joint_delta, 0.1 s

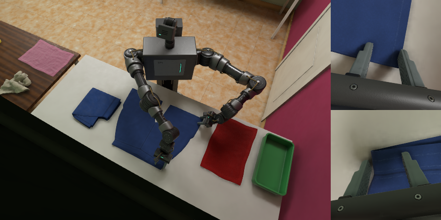R joints 93 -16 -127 28 -66 7 -12, 744 -74 18, 41 -22 -88, -46 -89 1, 51. L joints 97 51 -112 111 -54 28 -144, 426 233 18, -27 -51 -82, -89 46 0, 42. Torso joints 625. Base. Camera 973 -54 1272, -45 2 -89, 2 100 1

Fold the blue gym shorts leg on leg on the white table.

R498502501501504498501499 L498499499499502495498500 B500500500
